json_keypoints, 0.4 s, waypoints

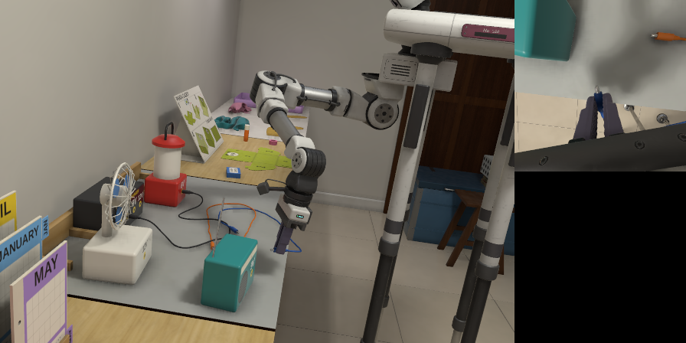R 349 499 848, 16 10 -98, 55 -84 0, 10. Base. Camera 38 1588 1367, 33 -90 -28, -92 -37 11
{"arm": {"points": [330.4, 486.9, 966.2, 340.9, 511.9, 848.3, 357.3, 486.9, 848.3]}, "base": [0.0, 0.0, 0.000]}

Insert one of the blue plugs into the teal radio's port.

{"arm": {"points": [309.9, 539.1, 963.9, 328.1, 555.7, 846.0, 333.6, 536.5, 845.8]}, "base": [0.0, -0.1, 0.000]}
